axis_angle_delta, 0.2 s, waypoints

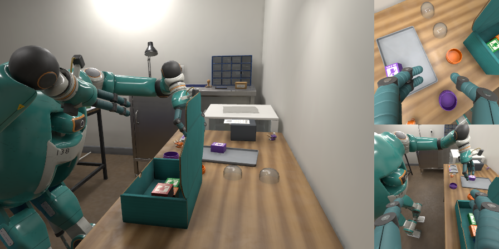R 384 -175 245, -14 88 -46, 99 17 2, 126, tips 0 -75 146, 12 74 147, -12 74 147. L 551 130 113, 40 -24 -88, -51 -86 1, 53, tips 0 36 145, 12 -35 147, -12 -34 147. Base. Camera 772 -741 363, -26 93 -24, 96 26 -2

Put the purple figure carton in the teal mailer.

right position: -0.1 0.0 0.0; rotation: -0.21 0.85 -0.48 0.1
left position: 1.8 4.7 -1.0; rotation: 0.03 0.04 1.00 8.7; gripper: 5.4; thumb: 0.0 0.0 0.0; index: 0.0 0.0 0.0; middle: 0.0 0.0 0.0
base: 0.0 0.0 0.0
